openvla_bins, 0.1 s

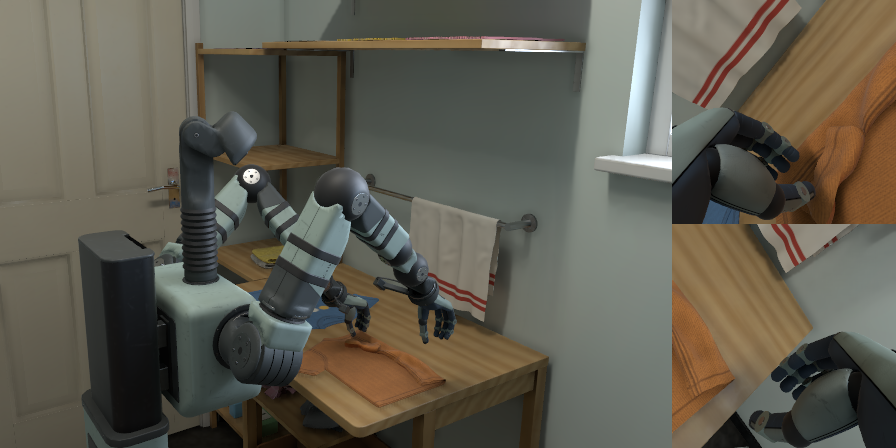R 209 242 1419, -1 97 24, 72 -16 68, 30, tips 13 18 105, 17 61 105, 4 60 105, -10 62 102. L 56 267 1649, 10 93 35, -75 30 -59, 20, tips 12 -23 105, 18 -55 105, 3 -56 105, -11 -56 102. Base. Camera 726, 1 -97 -25

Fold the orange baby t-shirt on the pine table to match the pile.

128 128 128 128 128 128 94 128 128 128 128 128 128 128 128 128 128 128 128 126 121 125 123 125 134 73 128 128 128 128 128 128 128 127 128 128 128 128 128 128 128
